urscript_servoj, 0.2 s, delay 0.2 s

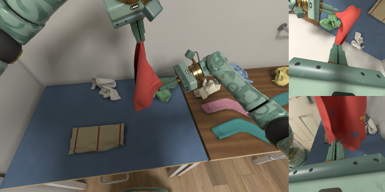R joints 50 30 -43 80 140 -93 -49, 489 -69 990, -20 90 -39, 97 23 3, 2. L joints 97 14 -63 95 125 -134 -36, 498 13 1191, 33 -14 -93, -28 93 -24, 2. Torso joints 353. Base. Head 0 52. Camera 136 0 1382, 62 0 -79, 0 -100 0
servoj([0.8770, 0.5202, -0.7432, 1.3892, 2.4452, -1.6254, -0.8573]) # right
rq_move(250) # right
servoj([1.7002, 0.2439, -1.0970, 1.6650, 2.1769, -2.3323, -0.6351]) # left
rq_move(250) # left
set_torso([0.353])
set_base([0.000, 0.000, 0.0000])
set_head([0.0016, 0.9072])

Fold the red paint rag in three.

servoj([0.9240, 0.6138, -0.7626, 1.4986, 2.3517, -1.6205, -0.7683]) # right
rq_move(246) # right
servoj([1.7061, 0.2880, -1.1450, 1.7020, 2.1559, -2.2455, -0.4185]) # left
rq_move(246) # left
set_base([0.000, 0.000, 0.0002])
set_head([0.0016, 0.9082])
